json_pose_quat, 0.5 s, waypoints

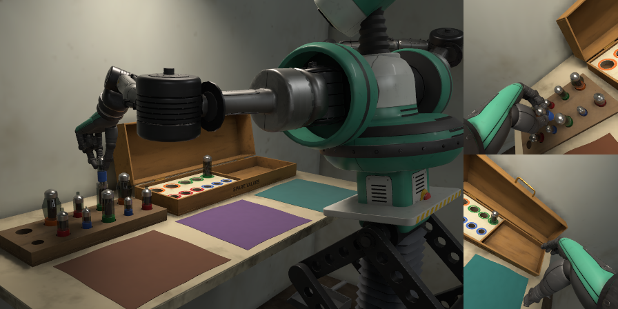R 459 -305 1040, 0 0 -100, 100 0 0, 96, tips 15 -12 123, 21 106 124, 4 106 125, -13 107 122, -28 104 102. L 529 374 955, 0 1 -100, -100 -5 0, 12, tips 15 -34 125, 24 -61 125, 6 -61 125, -10 -43 56, -22 -42 51. Base. Camera -399 932 1209, 66 -72 -21, -73 -68 2
{"right": {"position": [0.459, -0.305, 1.040], "rotation": [0.000, 0.707, 0.707, 0.000], "gripper": 0.096, "thumb": [0.015, -0.012, 0.123], "index": [0.021, 0.106, 0.124], "middle": [0.004, 0.106, 0.125], "ring": [-0.013, 0.107, 0.122], "little": [-0.028, 0.104, 0.102]}, "left": {"position": [0.529, 0.374, 0.955], "rotation": [0.006, -0.726, 0.687, 0.004], "gripper": 0.012, "thumb": [0.015, -0.034, 0.125], "index": [0.024, -0.061, 0.125], "middle": [0.006, -0.061, 0.125], "ring": [-0.010, -0.043, 0.056], "little": [-0.022, -0.042, 0.051]}, "base": [0.000, 0.000, 0.000]}

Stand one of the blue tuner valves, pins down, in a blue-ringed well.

{"right": {"position": [0.459, -0.305, 1.039]}, "left": {"position": [0.543, 0.174, 0.954], "rotation": [0.003, -0.726, 0.688, 0.001], "gripper": 0.000, "thumb": [0.016, -0.049, 0.120], "index": [0.023, -0.054, 0.123], "middle": [0.006, -0.053, 0.122], "ring": [-0.010, -0.044, 0.056], "little": [-0.021, -0.041, 0.052]}}
